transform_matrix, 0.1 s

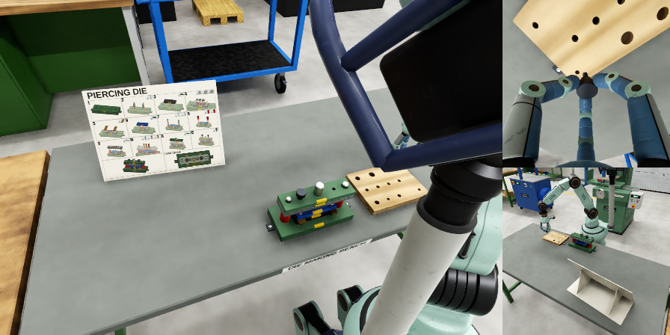R 359 -283 116, 1 -1 -100, 92 39 1, 22, tips 0 -18 145, 17 9 146, -18 9 146. Base. Camera -116 460 759, 64 -25 -73, -34 -94 3
matrix: -0.395 0.919 0.014 0.359 0.919 0.395 -0.008 -0.283 -0.013 0.010 -1.000 0.116; gripper: 0.022; thumb: 0.000 -0.018 0.145; index: 0.017 0.009 0.146; middle: -0.018 0.009 0.146
base: 0.000 0.000 0.000

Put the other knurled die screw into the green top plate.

matrix: -0.607 0.795 0.010 0.353 0.795 0.607 -0.003 -0.252 -0.008 0.007 -1.000 0.126; gripper: 0.008; thumb: 0.000 -0.009 0.142; index: 0.003 0.002 0.140; middle: -0.005 0.003 0.140
